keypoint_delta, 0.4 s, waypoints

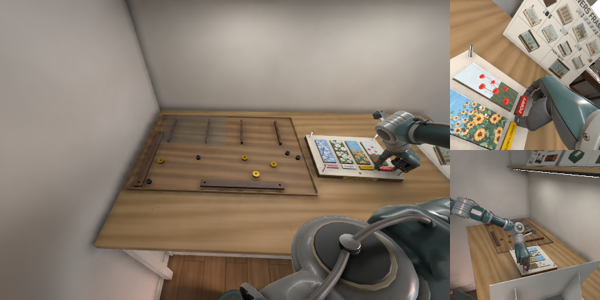R 597 522 409, 0 100 0, 100 0 -8, 30, tips 15 16 124, 15 77 125, 6 45 63, -10 42 56, -22 42 51. Base. Head -38 46. Camera 560, 0 72 69, 100 0 0

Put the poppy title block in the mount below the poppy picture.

R503502500495499499504499499t500498500i500502500m500500500r500500500l500500500 B500500500
